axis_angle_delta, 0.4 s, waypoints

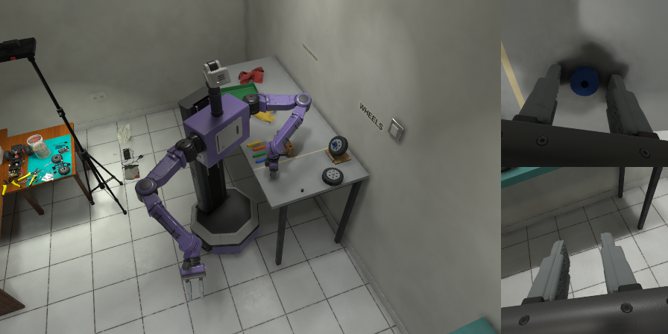R 598 -681 163, 66 -54 -52, -63 -78 0, 36. L 338 123 18, 0 0 -100, 73 -68 0, 50. Base. Camera 1120 -900 1523, -45 48 -75, 74 67 -2

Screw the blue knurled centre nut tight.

right position: 0.0 0.0 0.0
left position: 0.0 0.0 -0.4; rotation: -0.46 -0.84 0.29 0.1
base: 0.0 0.0 0.0
